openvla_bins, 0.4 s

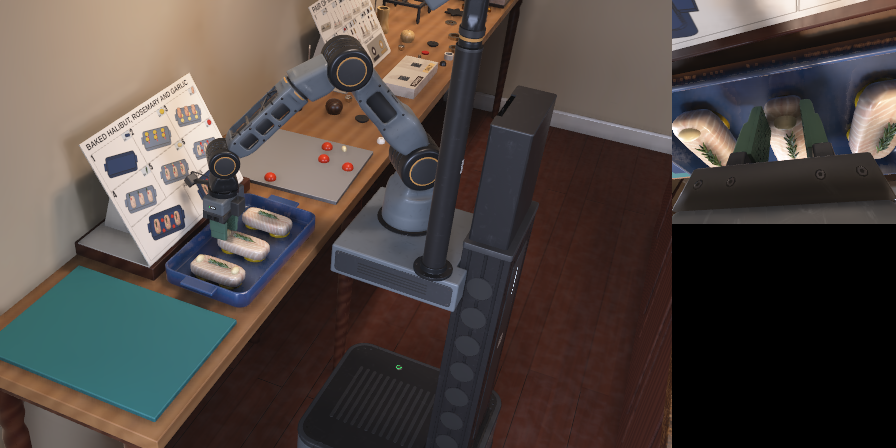R -259 11 1837, -6 82 56, 42 -49 76, 35. Base. Camera 1993, 6 -82 -56

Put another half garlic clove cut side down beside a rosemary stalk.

139 90 139 127 137 134 110 128 128 128
